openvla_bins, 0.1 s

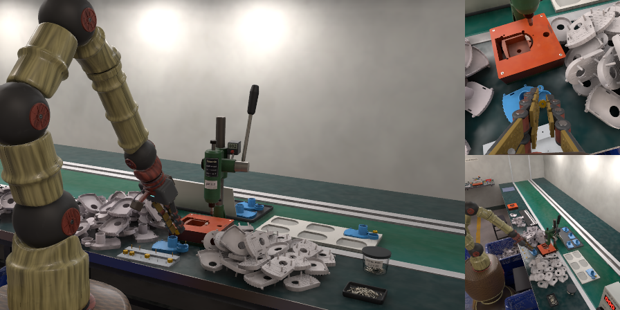R -160 203 1529, 27 74 61, 79 19 -58, 11. Base. Camera 596, 3 -98 -20

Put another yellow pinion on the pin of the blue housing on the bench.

134 130 132 125 153 127 0 128 128 128
